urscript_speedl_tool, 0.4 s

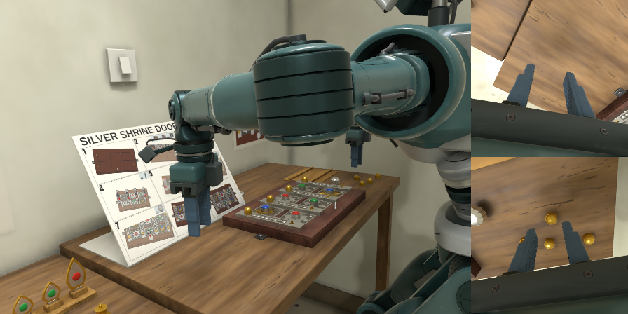R 415 293 1198, 0 100 0, 60 0 80, 35. L -77 245 591, 0 100 0, 29 0 96, 40. Base. Camera 359, -1 21 98, 100 5 0

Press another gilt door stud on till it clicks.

speedl(in_tool([-0.003, 0.007, 0.012, 0.00, 0.00, 0.00]), a=5) # right
rq_move(174) # right
speedl(in_tool([0.000, 0.000, 0.000, 0.00, 0.00, 0.00]), a=5) # left
rq_move(161) # left
set_base([0.000, 0.000, 0.000])
